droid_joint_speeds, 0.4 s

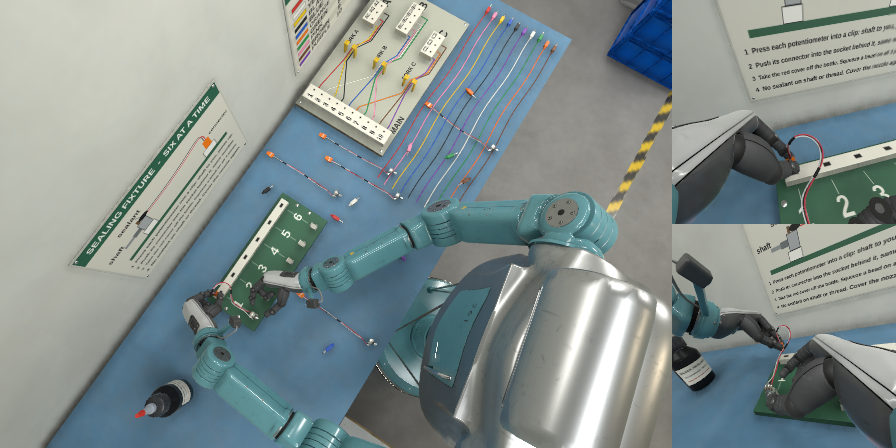R joints 38 2 -58 73 -7 -28 107, 549 134 64, 19 84 -51, 98 -22 1, 17, tips 15 25 124, 15 70 125, 7 43 74. L joints 51 18 -30 56 53 -48 17, 665 157 68, 2 -53 -85, -100 -2 -1, 0, tips 18 -37 124, 18 -54 126, 7 -45 63. Torso joints 330. Base. Camera 373 62 1139, 9 -18 -98, -91 -42 0

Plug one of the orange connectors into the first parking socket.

[0.01, 0.02, 0.00, 0.07, 0.03, -0.05, -0.02, 0.82, 0.002, -0.003, 0.000, 0.000, 0.000, 0.000, 0.000, 0.000, 0.000, 0.01, -0.05, 0.00, -0.12, 0.02, 0.07, -0.08, 1.00, 0.000, 0.000, 0.000, 0.000, 0.000, 0.000, 0.000, 0.000, 0.000, 0.000, 0.000, 0.000, 0.000]
